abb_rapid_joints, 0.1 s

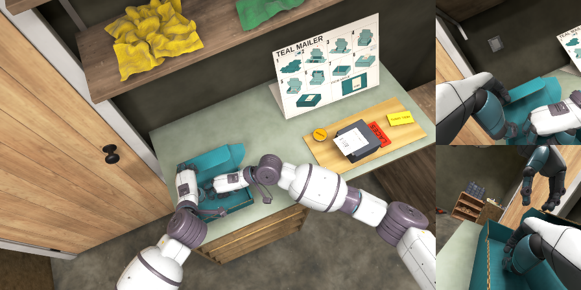R joints 67 16 -55 85 78 -45 -34, 715 217 28, 6 44 -89, 25 86 44, 10, tips 22 44 152, 30 74 154, 6 74 155. L joints 81 66 -63 123 33 -61 71, 727 258 190, 32 -15 -94, -95 -9 -30, 58, tips 21 -19 153, 30 -97 154, 6 -98 155. Torso joints 486. Base. Camera 335 148 1200, 44 0 -90, -29 -95 -15
T_ROB_R: MoveAbsJ [67.0,15.5,-55.1,85.2,78.1,-45.4,-33.7], vmax, fine, tool0;
T_ROB_R: g_MoveTo 10.1;
T_ROB_R: Set_thumb [22.2,43.9,152.4];
T_ROB_R: Set_index [30.0,74.4,154.3];
T_ROB_R: Set_middle [6.1,74.3,154.6];
T_ROB_L: MoveAbsJ [80.6,65.5,-62.8,122.6,32.8,-60.9,71.4], vmax, fine, tool0;
T_ROB_L: g_MoveTo 58.0;
T_ROB_L: Set_thumb [20.9,-19.3,153.4];
T_ROB_L: Set_index [29.9,-96.9,154.4];
T_ROB_L: Set_middle [5.8,-98.4,154.7];
Set_torso [485.6];
Set_base [0.0,0.0,0.0];

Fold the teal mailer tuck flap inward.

T_ROB_R: MoveAbsJ [66.4,15.4,-55.4,84.0,78.3,-45.0,-35.4], vmax, fine, tool0;
T_ROB_R: g_MoveTo 47.0;
T_ROB_R: Set_thumb [16.6,6.9,155.5];
T_ROB_R: Set_index [29.9,74.3,154.3];
T_ROB_R: Set_middle [6.2,74.2,154.7];
T_ROB_L: MoveAbsJ [81.6,65.1,-62.4,120.2,36.8,-59.1,68.0], vmax, fine, tool0;
T_ROB_L: g_MoveTo 59.0;
T_ROB_L: Set_thumb [21.1,-18.8,153.9];
T_ROB_L: Set_index [29.9,-97.0,154.2];
T_ROB_L: Set_middle [5.7,-100.3,155.5];
Set_torso [484.3];
Set_base [-0.1,-0.2,0.0];
